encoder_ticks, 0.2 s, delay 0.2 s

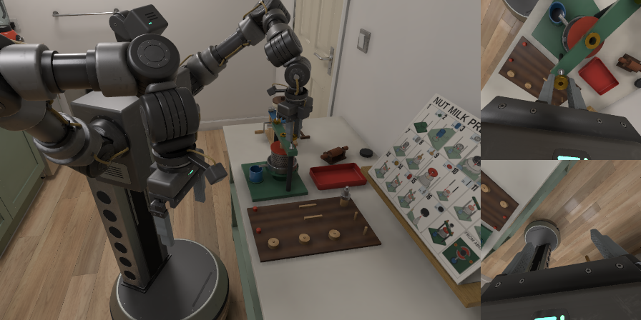R joints -17 142 34 109 -76 48 139, 423 -387 344, 0 0 -100, 0 -100 0, 110. L joints 131 16 -115 101 -71 36 143, 506 139 246, 0 0 -100, 48 88 0, 25. Torso joints 644. Base. Camera 686 -755 768, -31 77 -56, 93 36 -2
1856,3667,2436,3285,1181,2596,3630,110,3534,2235,742,3195,1242,2452,3679,25,644,0,0,2048

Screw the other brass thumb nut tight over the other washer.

1854,3667,2435,3283,1182,2595,3629,110,3522,2238,743,3202,1247,2439,3686,0,644,0,0,2048
